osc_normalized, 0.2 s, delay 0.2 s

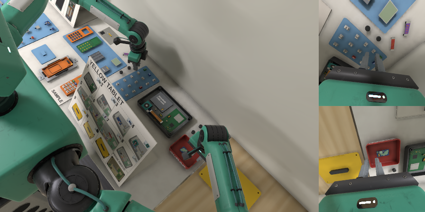R 477 -354 80, -1 0 -100, 0 100 0, 20. L 574 144 68, 0 -1 -100, 87 49 -1, 19. Base. Camera 114 -390 948, 40 30 -87, 74 -66 11

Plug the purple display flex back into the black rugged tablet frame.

[0.000, 0.000, 0.000, 0.000, 0.000, 0.000, 0.64, 0.092, 0.278, -0.009, -0.004, 0.004, 0.144, 0.66, 0.000, 0.000, 0.000]
